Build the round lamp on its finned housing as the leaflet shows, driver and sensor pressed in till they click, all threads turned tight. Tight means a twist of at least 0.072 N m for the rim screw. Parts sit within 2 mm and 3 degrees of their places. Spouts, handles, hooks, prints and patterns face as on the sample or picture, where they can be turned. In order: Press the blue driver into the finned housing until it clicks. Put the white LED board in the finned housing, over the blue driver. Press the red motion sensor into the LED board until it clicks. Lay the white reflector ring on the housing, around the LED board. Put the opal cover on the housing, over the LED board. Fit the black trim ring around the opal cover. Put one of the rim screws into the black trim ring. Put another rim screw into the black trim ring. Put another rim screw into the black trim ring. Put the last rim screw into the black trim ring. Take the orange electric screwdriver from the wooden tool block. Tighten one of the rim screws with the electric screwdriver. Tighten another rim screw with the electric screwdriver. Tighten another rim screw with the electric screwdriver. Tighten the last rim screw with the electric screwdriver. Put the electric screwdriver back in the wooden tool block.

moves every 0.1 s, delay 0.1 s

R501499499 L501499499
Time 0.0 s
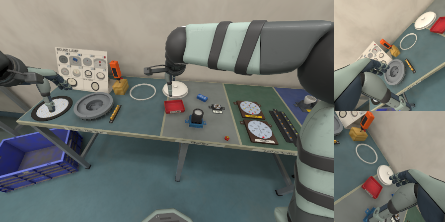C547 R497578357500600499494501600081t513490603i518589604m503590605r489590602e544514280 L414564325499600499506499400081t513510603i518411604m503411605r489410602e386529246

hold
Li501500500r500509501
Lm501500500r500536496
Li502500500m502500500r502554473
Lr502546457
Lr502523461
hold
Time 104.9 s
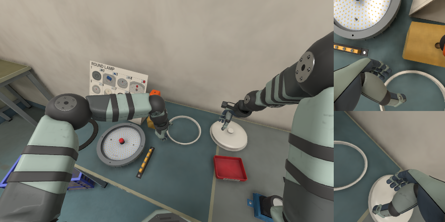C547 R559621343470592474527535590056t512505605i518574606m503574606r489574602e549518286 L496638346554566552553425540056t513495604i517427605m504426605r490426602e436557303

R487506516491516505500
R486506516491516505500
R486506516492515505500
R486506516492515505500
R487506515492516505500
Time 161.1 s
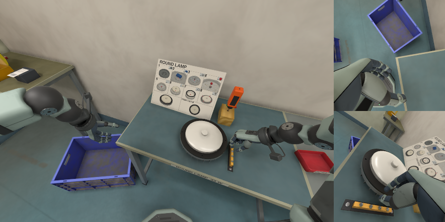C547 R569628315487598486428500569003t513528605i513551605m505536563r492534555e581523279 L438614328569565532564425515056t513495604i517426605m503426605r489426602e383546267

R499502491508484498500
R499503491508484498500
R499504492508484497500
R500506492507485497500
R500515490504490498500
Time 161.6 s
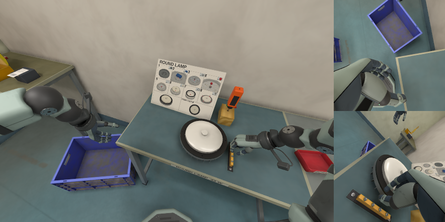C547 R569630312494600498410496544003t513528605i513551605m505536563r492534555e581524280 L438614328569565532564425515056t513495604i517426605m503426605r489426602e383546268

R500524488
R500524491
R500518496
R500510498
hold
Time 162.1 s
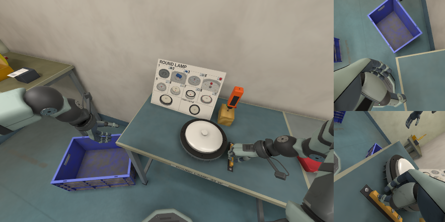C547 R569640308495600501406495535003t513528605i513551605m505536563r492534555e584531285 L438614328569565532564425515056t513495604i517426605m503426605r489426602e383546267

hold
hold
hold
hold
R501499500
R501500500 L501500499
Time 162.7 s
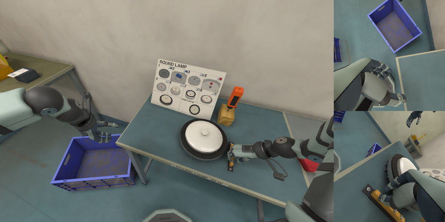C547 R569641307496600501407496535003t513528605i513551605m505536563r492534555e585531285 L438614328569565532564425515056t513495604i517426605m503426605r489426602e383546267

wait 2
R500499499
hold
R500500499
R500503499
R500505499
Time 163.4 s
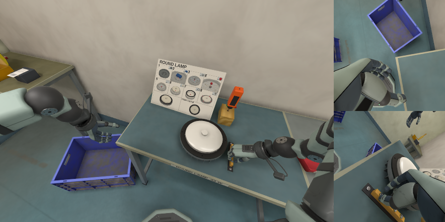C547 R569642308496600501407496535003t513528605i513551605m505536563r492534555e585532286 L438614328569565532564425515056t513495604i517426605m503426605r489426602e383546268

R500506499499500500500
R501504499
hold
R500500499
hold
hold
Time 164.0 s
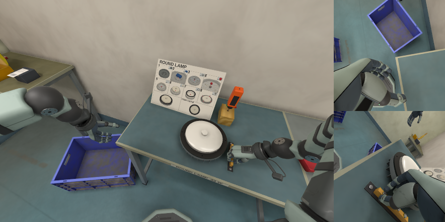C547 R569644308496600500407496535003t513528605i513551605m505536563r492534555e586534287 L438614328569565532564425515056t513495604i517426605m503426605r489426602e383546268

Rt500504500i500497500
Rt499506500i500496500
Ri500495500
Rt500502500i500498500
Rt500502499m500500499
Ri500499499r500500499
hold
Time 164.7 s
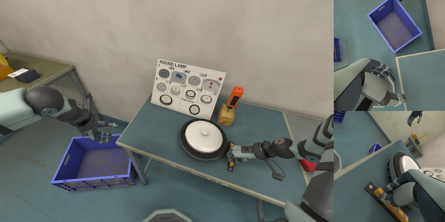C547 R569644308496600500407496535000t513530605i513549606m505536562r492534555e585534287 L438614328569565532564425515056t513495604i517426605m503426605r489426602e383546268

Rm500500499
hold
R500499499
R500497499
R499496499t501502499
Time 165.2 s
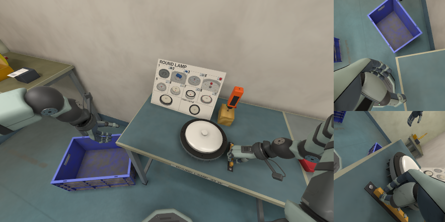C547 R569644308496600500407496535000t512530605i513549605m505537561r492534554e585534287 L438614328569565532564425515056t513495604i517426605m503426605r489426602e383546268

R499496499
R500496499
hold
hold
hold
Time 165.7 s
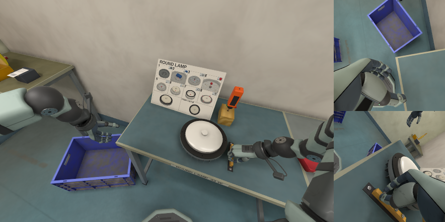C547 R569642308496600500407496535000t513530604i513549605m505537561r492534554e585532286 L438614328569565532564425515056t513495604i517426605m503426605r489426602e383546268

R500493499
R500486499
R499476499
R496469501
R487471507500505500500
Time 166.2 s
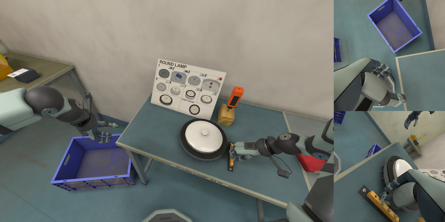C547 R569635308496600500407496535000t513530604i513549605m505537561r492534554e583528283 L438614328569565532564425515056t513495604i517426605m503426605r489426602e383546268

R477479513500511500500
R471490518500514501500
R468496521500516501500
R467499521500518500500
R467500521501518500500t499501500 L500499499
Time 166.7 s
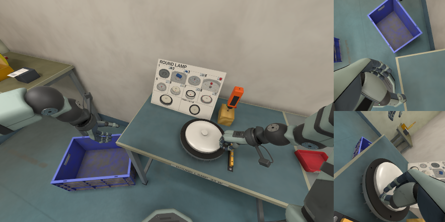C547 R555627317496600501417496556000t513530604i513549605m505537561r492534554e573520280 L438614328569565532564425515056t513495604i517426605m503426605r489426602e383546268

R468499520501517501500
R468499520500517501500
R468499520500518500500t500502500
R468499521501518500500
R467499521501517501500
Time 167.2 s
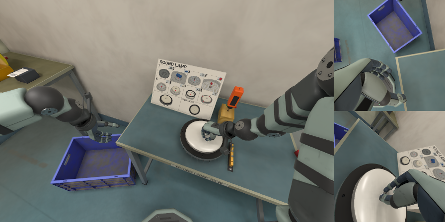C547 R537628329496600502440496580000t512530605i513549605m505537561r492534554e556518285 L438614328569565532564425515056t513495604i517426605m503426605r489426602e384546268

R468499521500517501500
R469500520500518500500
R469501519500517500500e461505496
R472507518500514501500t501501499e481509503
R479513514500511501500e494513512
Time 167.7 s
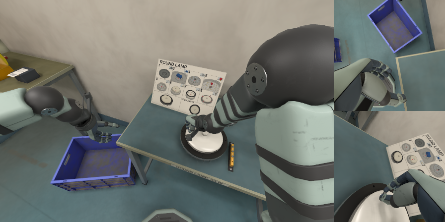C547 R520628341497600504468496595000t512530605i513549605m505537561r492534554e532519284 L438614328569565532564425515056t513495604i517426605m503426605r489426602e384546268

R489516508500507501500e502513515
R497514503e504511514
R501508500501500500500e502507508
hold
hold
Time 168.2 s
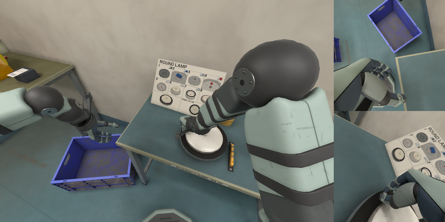C547 R515635344497600504476495597000t513530604i513549605m505537561r492534554e531524289 L438614328569565532564425515056t513495604i517426605m503426605r489426602e384546267

hold
hold
hold
hold
R502500499
hold
